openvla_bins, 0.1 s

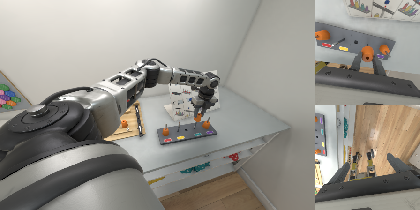R 352 116 111, 0 79 62, 65 47 -60, 110. L 235 55 599, 0 79 62, 98 -12 16, 31. Base. Head 49 38. Camera 552, 0 -79 -62

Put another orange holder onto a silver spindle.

128 128 128 128 128 128 255 128 128 128 128 128 128 0 128 128 128 128 128
